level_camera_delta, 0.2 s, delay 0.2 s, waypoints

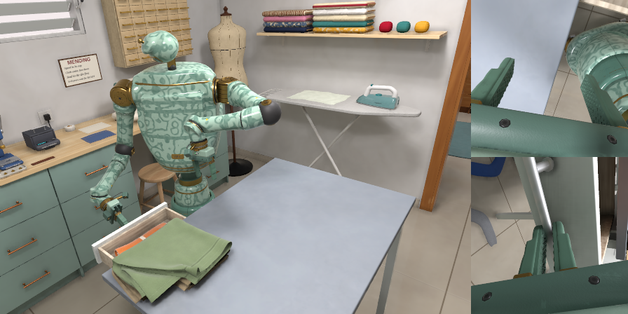R -513 850 1126, 68 47 -56, 36 -88 -30, 10. L -155 637 1165, 11 99 -9, -78 14 62, 80. Base. Camera 1598, -2 43 90, 100 5 0

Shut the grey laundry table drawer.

R527500471500500500497 L500500500500500500500 B500500500
